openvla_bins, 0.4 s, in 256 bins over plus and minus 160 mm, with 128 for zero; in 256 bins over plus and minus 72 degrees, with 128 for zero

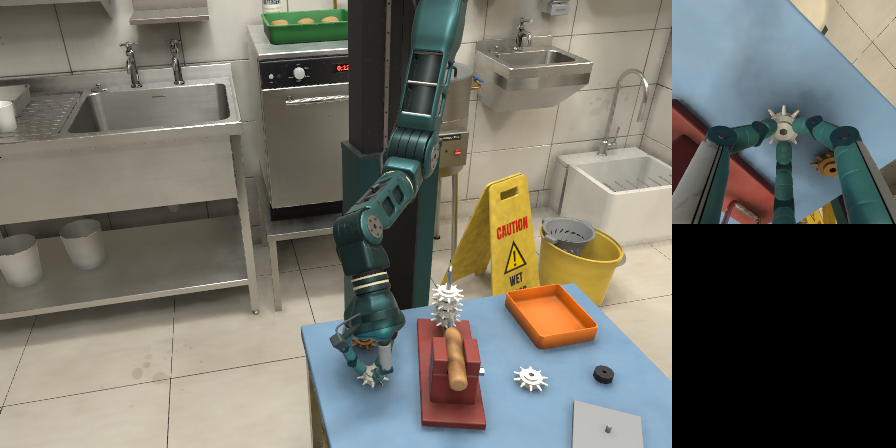R 64 246 971, 2 87 50, -34 -46 82, 21, tips 0 -18 153, 17 10 153, -17 10 153. Base. Camera 1591, -2 -86 -50

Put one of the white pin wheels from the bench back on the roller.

128 121 124 128 128 128 10 128 132 125 122 124 124 134 124 124 128 128 128
